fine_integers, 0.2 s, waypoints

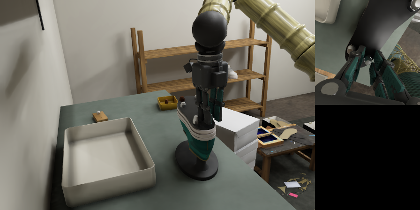R 513 -41 206, -1 0 -100, -87 -50 1, 22. Base. Camera 581 648 517, 10 -92 -37, -99 -8 -7
51314,-4099,20605,27138,-15714,-46,2175,0,0,0

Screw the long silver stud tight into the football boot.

51245,-4079,20690,27181,-15645,-45,2690,-7,1,-1
